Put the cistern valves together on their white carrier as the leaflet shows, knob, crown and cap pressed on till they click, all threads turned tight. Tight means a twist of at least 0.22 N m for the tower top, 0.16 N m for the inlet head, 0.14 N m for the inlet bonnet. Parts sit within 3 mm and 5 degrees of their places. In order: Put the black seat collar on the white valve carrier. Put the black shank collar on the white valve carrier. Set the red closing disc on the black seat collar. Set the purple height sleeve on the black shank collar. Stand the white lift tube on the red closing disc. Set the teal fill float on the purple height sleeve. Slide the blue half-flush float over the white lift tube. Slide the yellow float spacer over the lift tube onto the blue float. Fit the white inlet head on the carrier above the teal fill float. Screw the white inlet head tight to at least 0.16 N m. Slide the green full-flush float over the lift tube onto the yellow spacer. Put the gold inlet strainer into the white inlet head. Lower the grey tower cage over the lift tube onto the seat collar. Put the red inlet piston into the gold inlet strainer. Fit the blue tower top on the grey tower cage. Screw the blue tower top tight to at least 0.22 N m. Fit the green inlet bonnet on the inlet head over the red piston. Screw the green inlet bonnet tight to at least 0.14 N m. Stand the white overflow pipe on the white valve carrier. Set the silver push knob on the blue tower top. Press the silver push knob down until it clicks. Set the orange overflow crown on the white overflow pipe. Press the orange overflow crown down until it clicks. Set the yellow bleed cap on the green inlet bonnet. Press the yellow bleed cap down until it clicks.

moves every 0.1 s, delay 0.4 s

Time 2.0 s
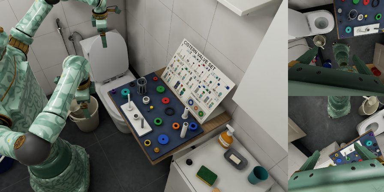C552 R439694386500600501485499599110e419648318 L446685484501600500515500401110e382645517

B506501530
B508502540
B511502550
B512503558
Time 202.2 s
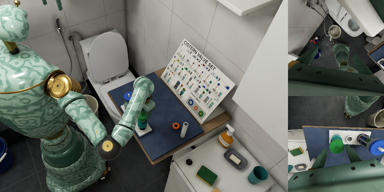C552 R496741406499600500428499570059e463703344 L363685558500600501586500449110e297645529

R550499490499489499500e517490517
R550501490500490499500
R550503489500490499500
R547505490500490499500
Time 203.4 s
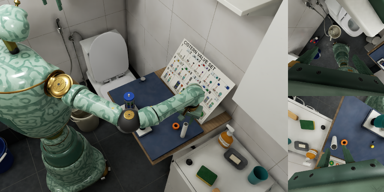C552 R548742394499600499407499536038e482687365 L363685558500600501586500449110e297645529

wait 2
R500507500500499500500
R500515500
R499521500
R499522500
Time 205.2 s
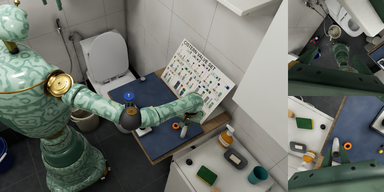C552 R549754393499600499406500535023e483688367 L363685558500600501586500449110e297645529

R500491500
R499482500500499500500
R493470502500493500500
R486460505500487500500
R476456509500483500500
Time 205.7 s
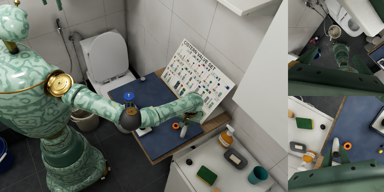C552 R549754393499600499406500535023e483688367 L363685558500600501586500449110e297645529

R467459513500482500500e491505486
R461464515500482500500e491506485
R458468517500482501500e492502487
R454472518500481501500e493496488
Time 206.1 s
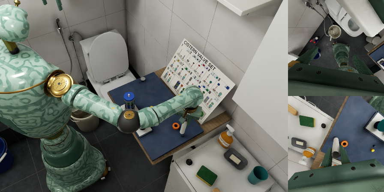C552 R546742395500600499403500526023e482688364 L363685558500600501586500449110e297645529

R452476520500481501500e493491490 Le501499500
R450480520500481501500e493488490 Le501500500
R449485520500481502500e494489493
R448489521500481502500e496492495
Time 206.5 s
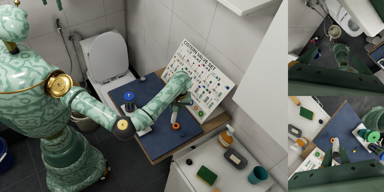C552 R531727401501600500400501500023e477690357 L363685558500600501586500449110e297645529

R448496521500481501500
R450506520500481501500
R454517518500481501500
R466530514500482501500
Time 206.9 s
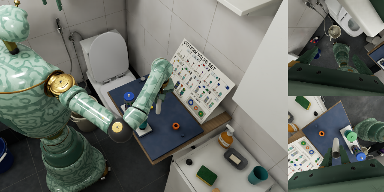C552 R512718410501600500403501474023e474686353 L363685558500600501586500449110e297645529

R477541509500483501500
R488546504501489501500
R494544502e496507495
R498533500
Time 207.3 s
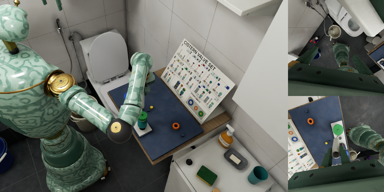C552 R492719419501600499414500449023e474685353 L363685558500600501586500449110e297645529

R499521500
R499510500
hold
hold
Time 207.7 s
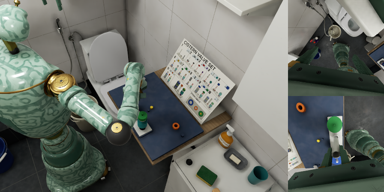C552 R486737421500600500423500436023e473687351 L363685558500600501586500449110e297645529

R500500500
R501500500499500501500
R504501501496500506500
R508502503494500510500
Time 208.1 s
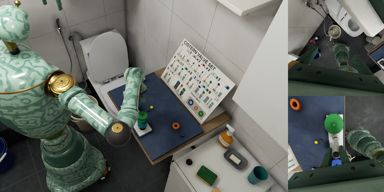C552 R486743421500600500423500436023e472688351 L363685558500600501586500449110e297646529

R509504505494500511500
R507505505495500509500
R504504502496500505500
R502502500
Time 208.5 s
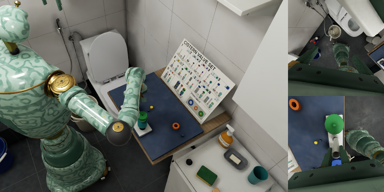C552 R486743421497600498423496436023e474688352 L363685558500600501586500449110e297646529

R502500501
R502500501501500499500
R498500499503500495500
R493500496506500491500
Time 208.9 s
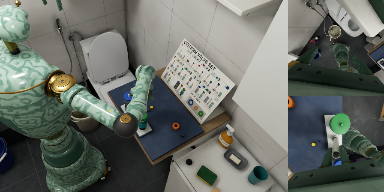C552 R490745423484598491424482437023e479687359 L363685558500600501586500449110e297646529

R491501495507500489500
R491503495506500491500
R494507496504500494500
R497510498
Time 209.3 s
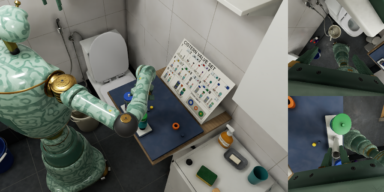C552 R490746423484598491424482437023e478687359 L363685558500600501586500449110e297646529

R498510499
R499508499
hold
hold
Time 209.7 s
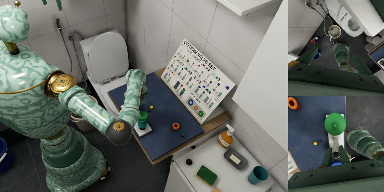C552 R486747421500600500423499436023e473688351 L363685558500600501586500449110e297646529

hold
R500500500500500499510
hold
R499500500500500500500
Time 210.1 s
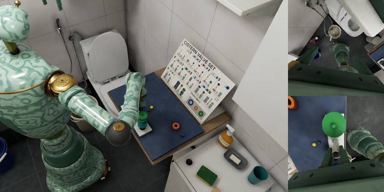C552 R486750421500600500423500436023e473688351 L363685558500600501586500449110e297646529

hold
R500494500
R500485500e499503499 Le500500501
R500478502500498500500
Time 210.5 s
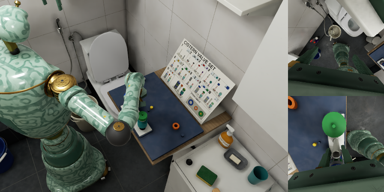C552 R486751421501600500423500436033e473688351 L363685558500600501586500449110e297646529

R501476508500494500500
R502480519500489500500
R504487534500485500500
R505494544500482500504
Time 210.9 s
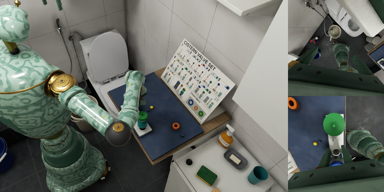C552 R486747421500600500423500436033e472688351 L363685558500600501586500449110e297646529

R505500548500481500500
R505504548500480500507
R506507548500480499500
R506510546501481499503e514498545
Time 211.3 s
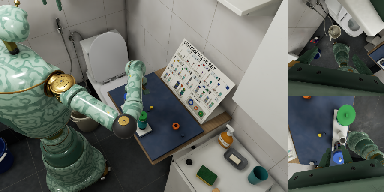C552 R488739431500600500435500424033e478687358 L363685558500600501586500449110e297646529

R505512546501481500500e511496545
R506514546501480500504e508499546 Le500497499
R506516545501480499500
R505518544501481499500
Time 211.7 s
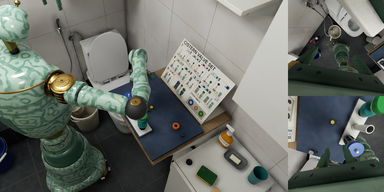C552 R491742451500600499460499409043e488686378 L363685558500600501586500449110e297646529

R505521543500481499500
R505524542500481499500
R505527539501481500500
R505530534501481500500
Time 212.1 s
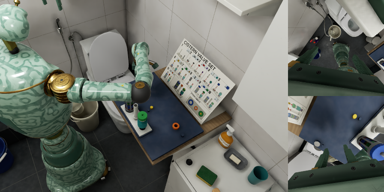C552 R493748471500600499487500401047e492685397 L363685558500600501586500449110e297645529

R504532526501482499500
R503529518501485499500
R502521508501491499500
R502512502501495499500
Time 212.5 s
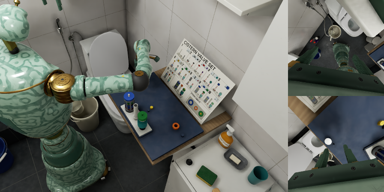C552 R496758488500600499515499401047e490689416 L363685558500600501586500449110e297645529

R501505499
hold
hold
hold
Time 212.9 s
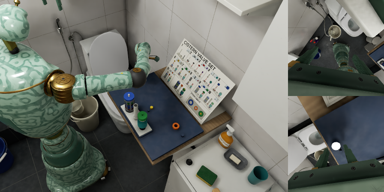C552 R497769494501600499533499406047e488695426 L363685558500600501586500449110e297645529

R500508500
R500516500
R500517500
R500511500500501500500
R500506499
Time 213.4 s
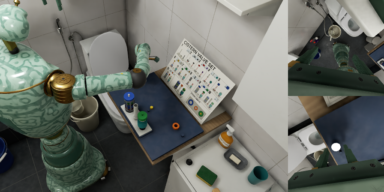C552 R497770494502600500534499406047e488695426 L363685558500600501586500449110e297645529

R499501499500500500500
hold
R500499500500500500481
hold
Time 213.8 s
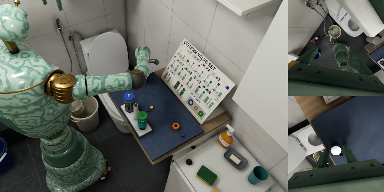C552 R497776494502600499534499406047e487699427 L363685558500600501586500449110e297645529

hold
R500500500500500500495
hold
hold
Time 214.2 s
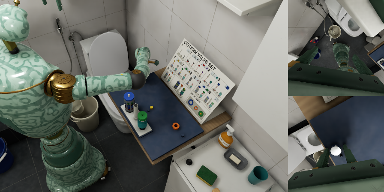C552 R497776494502600499534499406031e487699427 L363685558500600501586500449110e297645529

R499498499
R499491499
R499482498
R497472490
R494465479
R490462468
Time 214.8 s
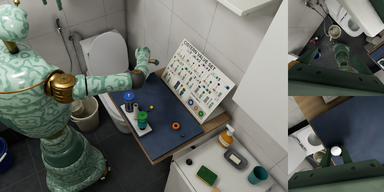C552 R497776494501600499534499406031e487699427 L363685558500600501586500449110e297645529

R487464460
R486467456
R485469454
R485472453
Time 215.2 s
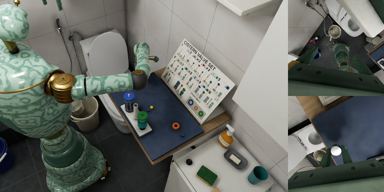C552 R495764489502600500533499406031e489693421 L363685558500600501586500449110e297645529

R484473451
R484474449
R484476450
R484480450
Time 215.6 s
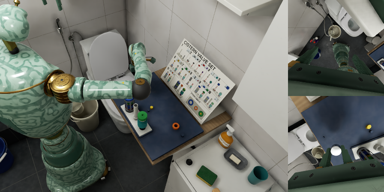C552 R489750471502600500533500406031e492687403 L363685558500600501586500449110e297645529

R484484453
R488493463
R492500475
R496503488
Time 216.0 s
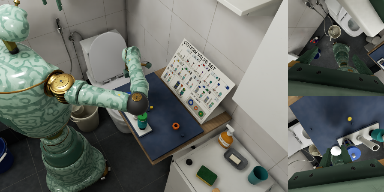C552 R482740451501600501533500406031e489684382 L363685558500600501586500449110e297645529

hold
hold
R500499499
hold
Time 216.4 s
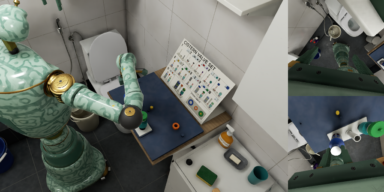C552 R477737438501600500533500406031e483685367 L363685558500600501586500449110e297645529

R500501499
R500503500
R500504500
R500505500
